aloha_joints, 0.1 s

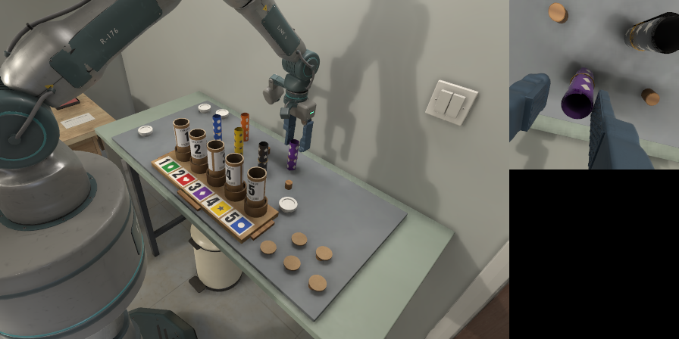R joints -10 54 82 0 45 -8, 665 114 111, -1 0 -100, -31 95 0, 45. Torso joints 326. Base. Camera 191 -571 667, 35 69 -63, 90 -43 3
[-0.178, 0.937, 1.423, -0.002, 0.784, -0.133, 0.50, 0.326, 0.000, 0.000, 0.000]

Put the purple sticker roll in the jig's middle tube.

[-0.177, 0.938, 1.421, -0.003, 0.788, -0.134, 0.29, 0.326, 0.000, 0.000, 0.000]
